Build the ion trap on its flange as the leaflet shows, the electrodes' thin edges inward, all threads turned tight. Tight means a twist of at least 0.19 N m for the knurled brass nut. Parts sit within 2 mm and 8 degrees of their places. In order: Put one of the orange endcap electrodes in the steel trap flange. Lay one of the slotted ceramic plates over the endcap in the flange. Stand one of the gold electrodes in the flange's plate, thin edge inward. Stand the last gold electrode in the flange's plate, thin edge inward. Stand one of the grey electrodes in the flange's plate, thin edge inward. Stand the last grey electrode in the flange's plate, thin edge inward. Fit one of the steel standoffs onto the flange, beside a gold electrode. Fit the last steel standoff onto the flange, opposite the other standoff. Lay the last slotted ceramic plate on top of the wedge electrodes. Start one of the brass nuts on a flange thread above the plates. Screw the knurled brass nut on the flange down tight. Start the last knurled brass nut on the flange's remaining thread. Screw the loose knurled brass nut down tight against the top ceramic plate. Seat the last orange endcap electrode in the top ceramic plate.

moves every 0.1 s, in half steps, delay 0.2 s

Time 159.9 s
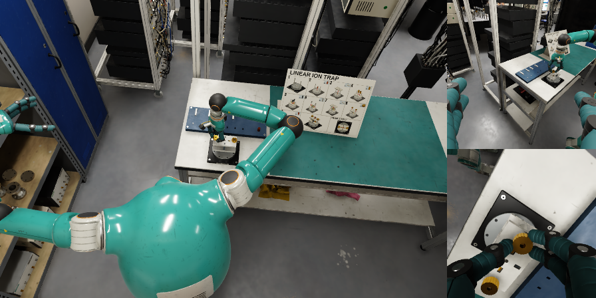C555 R505786461500600501457499590016t500482645i512516646m488516646e573727431 L358703417571534562566499425126t500575645i512426647m488426647e328748344

R498500501500610500500e498492501
R496498502500608500500
R496498502500610500500
R499500503502610499500
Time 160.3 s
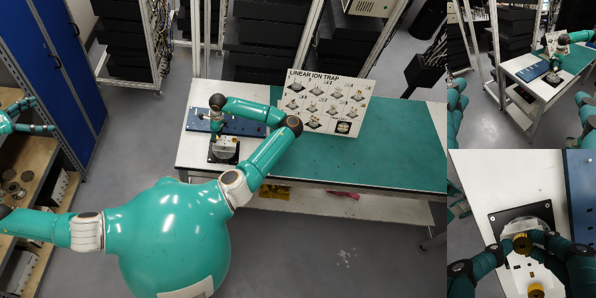C555 R505786460500600501537499593016t500482645i512516647m488516646e573726431 L358703417571534562566499425126t500575645i512426647m488426647e328748344

R499500503502610499500t500507498i500494498m500495499
R499498503501610502500t500508497
R499498503501610502500m500495498
R500500504500610500500t500508497i500493498m500494498e498494501
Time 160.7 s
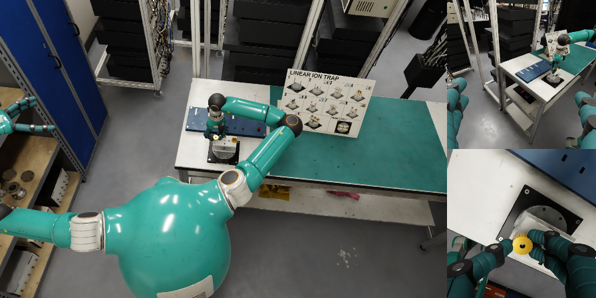C555 R505786461500600501593499536016t500482645i512516647m488516646e573726431 L358703416571534562566499425126t500575645i512426647m488426647e328748344

R500500504500608500500
R502498504502608499500
R502498504502610499500
R502500504500610500500
